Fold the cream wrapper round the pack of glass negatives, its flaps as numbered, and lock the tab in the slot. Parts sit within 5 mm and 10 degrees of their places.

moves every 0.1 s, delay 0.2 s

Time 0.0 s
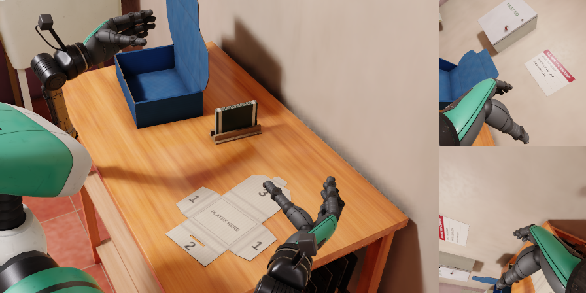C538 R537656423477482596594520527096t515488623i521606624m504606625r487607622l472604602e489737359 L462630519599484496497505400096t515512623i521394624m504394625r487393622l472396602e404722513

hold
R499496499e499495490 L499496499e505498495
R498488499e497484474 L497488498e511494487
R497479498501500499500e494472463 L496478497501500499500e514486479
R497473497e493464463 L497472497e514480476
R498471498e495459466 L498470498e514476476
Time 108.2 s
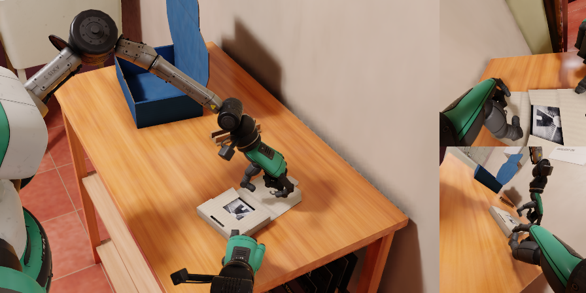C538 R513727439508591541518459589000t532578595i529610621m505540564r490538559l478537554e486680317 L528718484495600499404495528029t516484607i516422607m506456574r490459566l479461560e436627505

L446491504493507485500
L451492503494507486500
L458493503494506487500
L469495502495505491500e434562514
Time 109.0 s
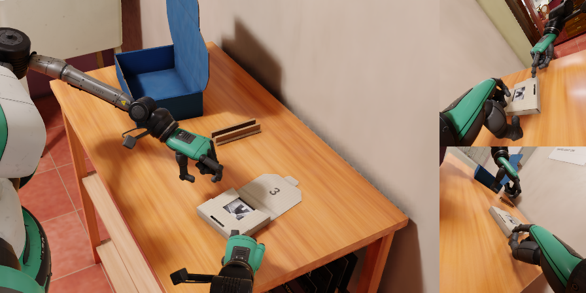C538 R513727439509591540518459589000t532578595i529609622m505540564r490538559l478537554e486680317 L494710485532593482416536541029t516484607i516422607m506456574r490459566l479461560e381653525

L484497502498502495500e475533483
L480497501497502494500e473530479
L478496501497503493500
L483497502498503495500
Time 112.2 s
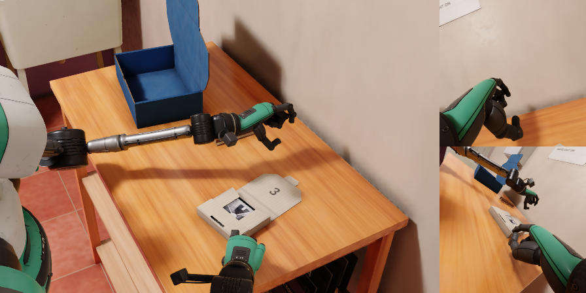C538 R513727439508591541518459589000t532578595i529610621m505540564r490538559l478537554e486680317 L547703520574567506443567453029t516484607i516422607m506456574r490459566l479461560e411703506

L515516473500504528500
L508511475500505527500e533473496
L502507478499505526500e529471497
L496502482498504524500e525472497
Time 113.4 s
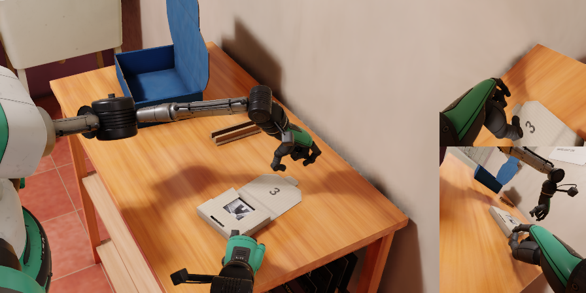C538 R513727439508591541518459589000t532578595i529610621m505540564r490538559l478537554e486680317 L548710496494600497406493466029t516484607i516422607m506456574r490459566l479461560e444676501

hold
hold
hold
L503516500500495502500
L505532499499490503500
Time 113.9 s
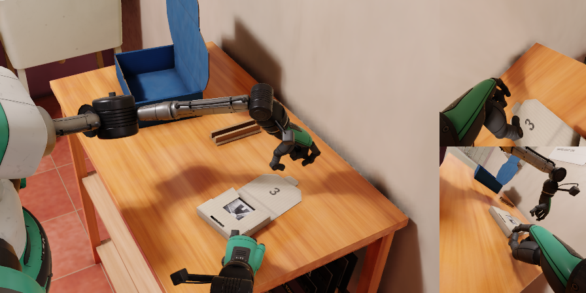C538 R513727439508591541518459589000t532578595i529610621m505540564r490538559l478537554e486680317 L547710496492600497406492466029t516484607i516422607m506456574r490459566l479461560e445675501

L506540499499488503500
L506538500499489503500
L504528500
L502516500
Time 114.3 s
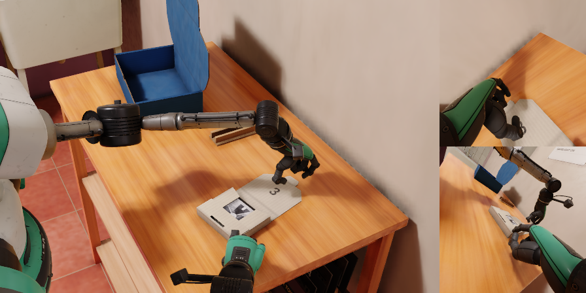C538 R513727439508591541518459589000t532578595i529610621m505540564r490538559l478537554e486680317 L549722495489599494412487454029t516484607i516422607m506456574r490459566l479461560e447678497

L501508501500499500500
hold
L500503500
hold
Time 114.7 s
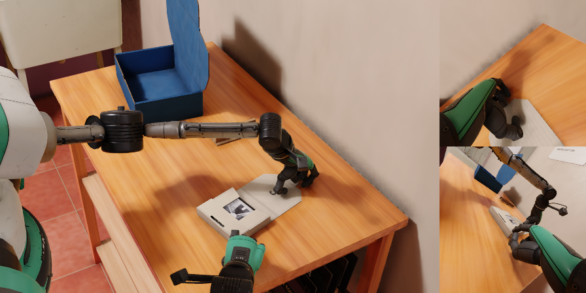C538 R513727439508591540518459589000t532578595i529610621m505540564r490538559l478537554e486680317 L549728495488599493414486451029t516484607i516423607m506456574r490459566l479461560e449680494

hold
L500504500
L500505500i500500501
Li500499502
Ri499484504
hold
L500505500
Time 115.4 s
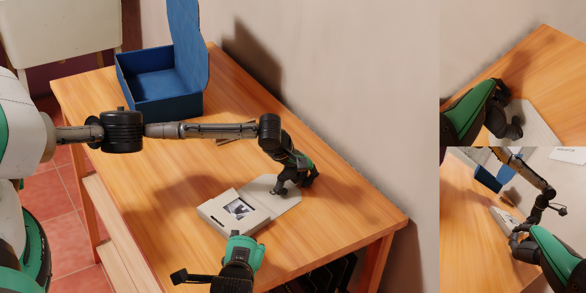C538 R513727439509591540518459589000t532578595i529610621m505540564r490538559l478537554e486680317 L549729495489599493414487450029t516484607i516423606m506456574r490459566l479461560e448680494

hold
hold
Li499498503
Ri498485504
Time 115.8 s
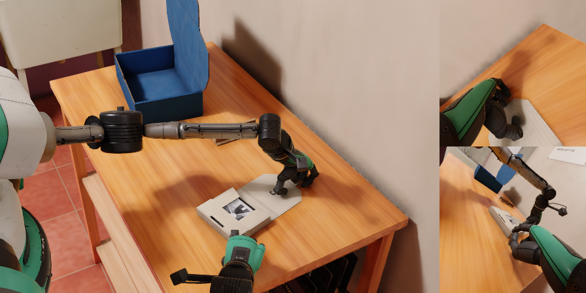C538 R513727439509591540518459589000t532578595i529609621m505540564r490538559l478537554e486680317 L549728495489599493414487450029t516484607i516423607m506456574r490459566l479461560e448680494

L498505499
L494504497
Ri497485505 L491505496
L491505495
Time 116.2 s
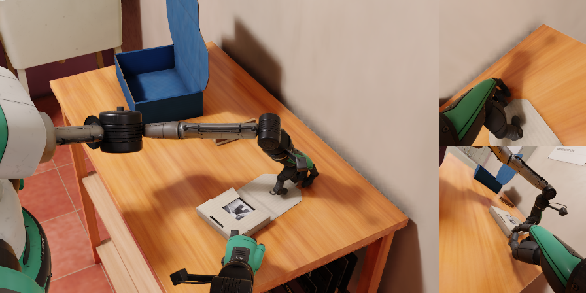C538 R513727439508591541518459589000t532578595i529609621m505540564r490538559l478537554e486680317 L549728495489599494414488450030t516484607i516422608m506456574r490459566l479461560e448680494

Ri497485505 L493504496
Ri497486504 L496502498i500500501
L498499499499500502500
L500495499499500503500i500501500
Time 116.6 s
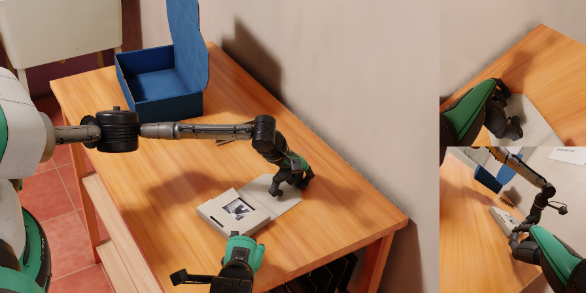C538 R513727439508591541518459589000t532578595i529610622m505540564r490538559l478537554e486680317 L546728493489599494414487450030t516484607i516421609m506456574r490459566l479461560e446682497

Ri498487504 L502494501498500503500
L505496503498500503500
L505502505498500504500i500502499
Ri498487503 L504507503498500505500
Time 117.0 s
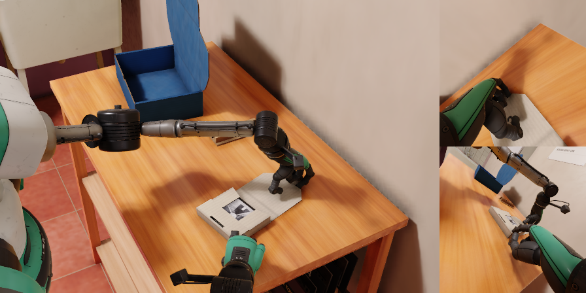C538 R513727439508591541518458589000t532578595i529610622m505540564r490538559l478537554e486680317 L546726493486599492415484451030t516484607i516421609m506456574r490459566l479461560e446681496

Ri498486503 L500509500498500504500i500501499
Ri498487503 L497505497498500503500
Ri498486504 L496501497498500503500
L498496499497500505500
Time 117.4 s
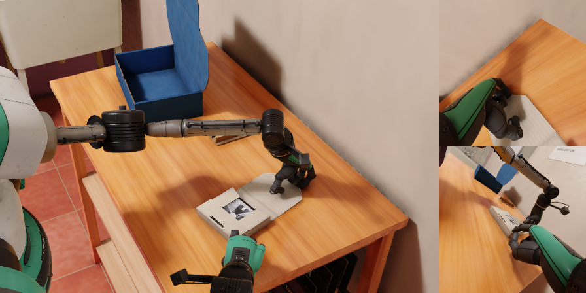C538 R513727439508591541518459589000t532578595i529610621m505540564r490538559l478537554e486680317 L547728494481598489415478451029t516484607i516423607m506456574r490459566l479461560e450679493

L499490499496500507500
L499483498496500507500
L498478497497500505500i500503500
L495475495499500502500i501504499
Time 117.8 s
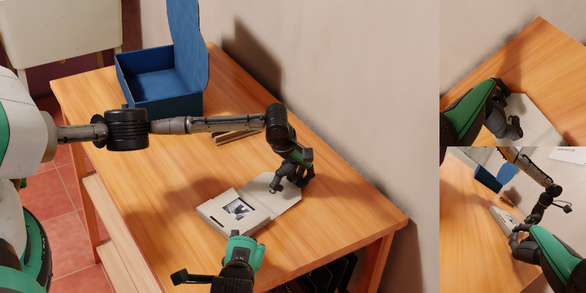C538 R513727439508591540518459589000t532578595i529610621m505540564r490538559l478537554e486680317 L545725493474595485417469453031t516484607i516420608m506456574r490459566l479461560e452677491

L491473492502500498500i501505499e490497517
L487472489504500493500
L483474485505500491500i501505500
Ri497486505 L479476482506501489500i501506500
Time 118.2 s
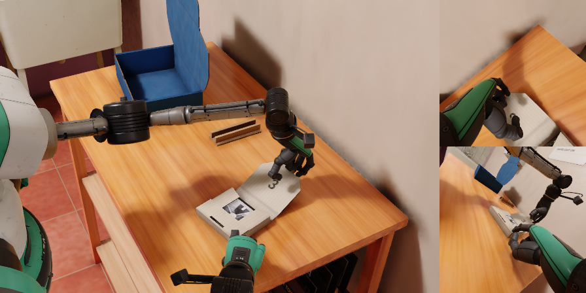C538 R513727439508591541518459589000t532578595i529610621m505540564r490538559l478537554e486680317 L543714491474595485418470452031t516484607i516420607m506456574r490459566l479461560e452673493

L488484489505501492500
L509495507501500499500
L527510524498500504500m500500501
Ri498486504 L532526531497500504500i500501499
